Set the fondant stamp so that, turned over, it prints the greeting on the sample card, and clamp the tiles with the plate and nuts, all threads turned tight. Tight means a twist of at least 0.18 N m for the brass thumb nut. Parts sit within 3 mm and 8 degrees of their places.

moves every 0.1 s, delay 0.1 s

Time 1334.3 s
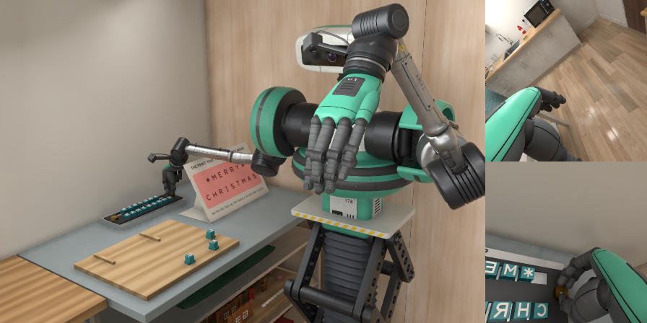C517 R422669718499600500455499590013t511536621i523563625m507565624r490541562l478540556e513625664 L528557429499600500560501580096t515512623i521394624m504394625r487393622l472396602e591575468

Ri500502500m500501500r500500502l500500502
Rt500499500
Rt498503499
Rl501499501
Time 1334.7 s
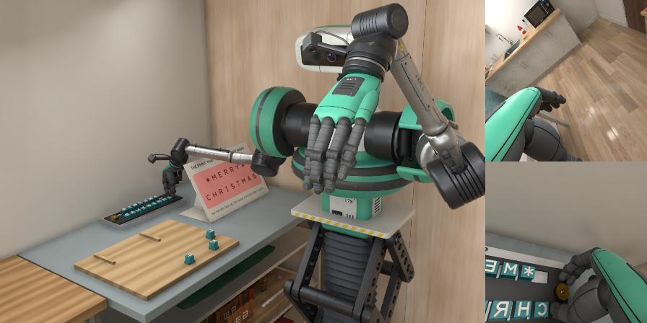C517 R422670718500600500456500590033t517521625i524569625m507570625r490540566l478540558e513625664 L528557429500600500560501580096t515512623i521394624m504394625r487393622l472396602e592575468

hold
R500494500
R499483500
R500472500500498500500t500494500i500506500m500506500
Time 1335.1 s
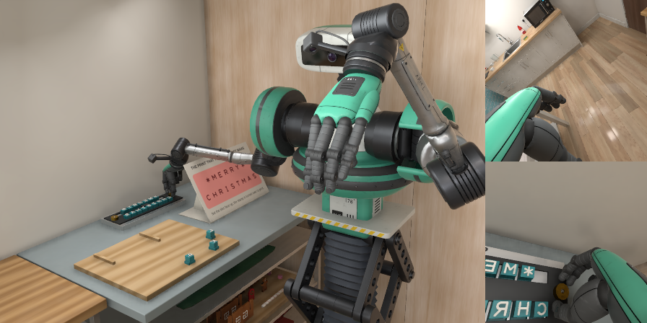C517 R422669718500600500456500590030t515524624i524569625m507570625r490540567l479539559e513625664 L528557429499600500560501580096t515512623i521394624m504394625r487393622l472396602e591575468

R502467499500496500500t500488500i500512500m500512500
R505465497500494500500t500484500i500516500m500516500
R508463495500492499500t500483500i500517500m500517500
R510463493500492499500t500482500i500515500m500517500
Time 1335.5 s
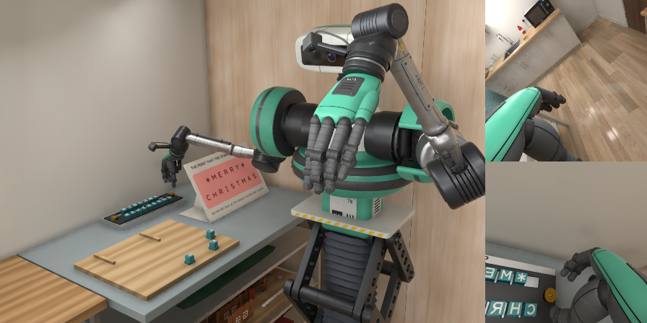C517 R423657718499600500452500588053t515513624i524581625m507581625r490540567l479539559e515622667 L528557429500600500560501580096t515512623i521394624m504394625r487393622l472396602e591575468

R510467493500493500500t500483499i500515500m500517500e507499501
R509473493500494500500t500486499i500511500m500514500e504503498
R507478495499495500500
R505484496499496500500i500504499
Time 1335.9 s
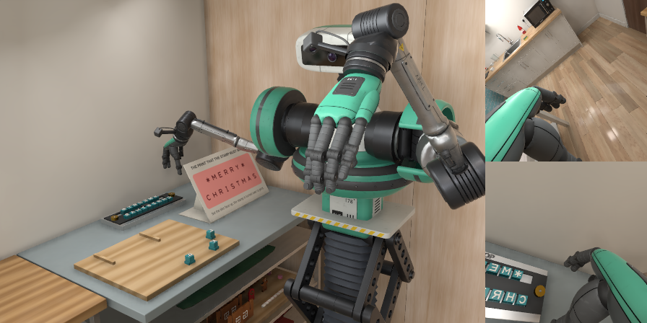C517 R427644715500600500443500582095t515492624i524602625m507603625r490540567l479539559e518621667 L528557429499600500560501580096t515512623i521394624m504394625r487393622l472396602e591575468

hold
hold
hold
hold
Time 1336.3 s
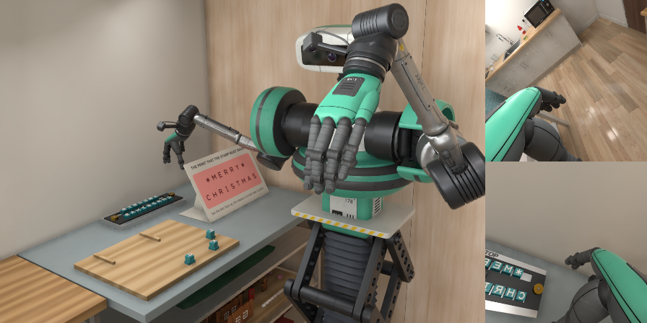C517 R428640714500600500440500580096t515488623i524605624m507606625r490540567l479539559e519620668 L528557429499600500560501580096t515512623i521394624m504394625r487393622l472396602e591575468

hold
hold
hold
hold
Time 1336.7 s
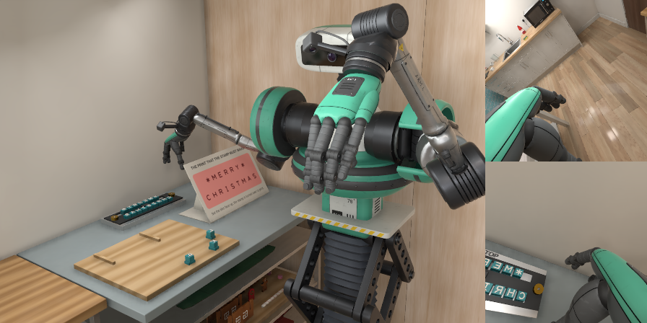C517 R428640714500600499440500580096t515488623i524605624m507606625r490540567l479539559e519620668 L528557429499600500560501580096t515512623i521394624m504394625r487393622l472396602e592575468

hold
hold
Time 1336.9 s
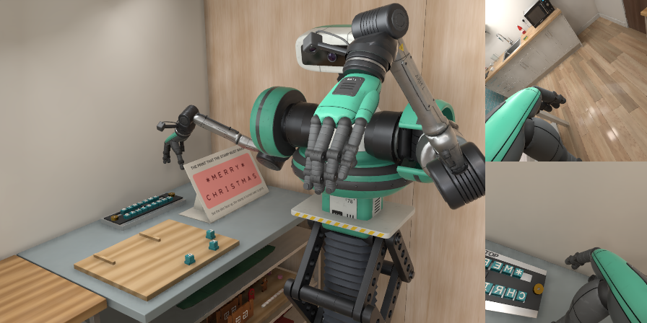C517 R428640714500600499440500580096t515488623i524605624m507606625r490540567l479539559e519620668 L528557429499600500560501580096t515512623i521394624m504394625r487393622l472396602e592575468

hold
hold
hold
hold
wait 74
done
